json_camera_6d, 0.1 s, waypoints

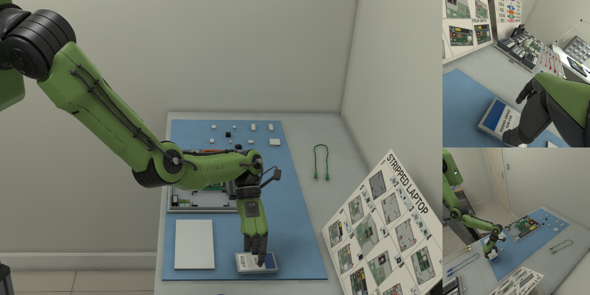R 91 260 1422, 2 88 47, 11 47 -88, 38, tips 15 10 125, 15 83 125, 7 43 74, -10 40 66. Base. Camera 978, 4 -87 -49
{"arm": {"position": [0.091, 0.260, 1.422], "rotation": [0.994, -0.071, 0.085, 0.108, 0.469, -0.877], "gripper": 0.038, "thumb": [0.015, 0.010, 0.125], "index": [0.015, 0.083, 0.125], "middle": [0.007, 0.043, 0.074], "ring": [-0.010, 0.040, 0.066]}, "base": [0.000, 0.000, 0.000]}

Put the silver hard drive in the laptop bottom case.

{"arm": {"position": [0.095, 0.274, 1.431], "rotation": [0.994, -0.075, 0.081, 0.107, 0.490, -0.865], "gripper": 0.038, "thumb": [0.015, 0.010, 0.125], "index": [0.015, 0.083, 0.125], "middle": [0.007, 0.043, 0.074], "ring": [-0.009, 0.041, 0.065]}, "base": [0.000, 0.000, -0.001]}
